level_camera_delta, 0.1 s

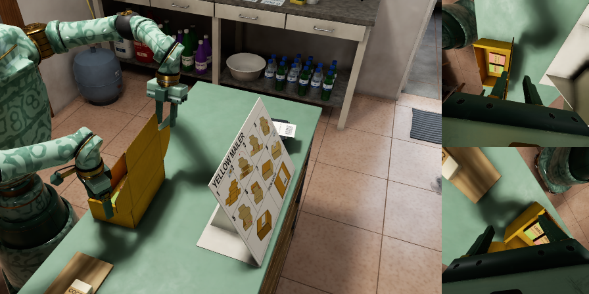R -326 829 728, 0 100 0, -66 0 75, 93. L -158 711 952, -9 97 -23, 93 0 -37, 33. Base. Camera 950, 1 65 76, 100 -1 0

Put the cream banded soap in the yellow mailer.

R495501466500519500500 L500500500
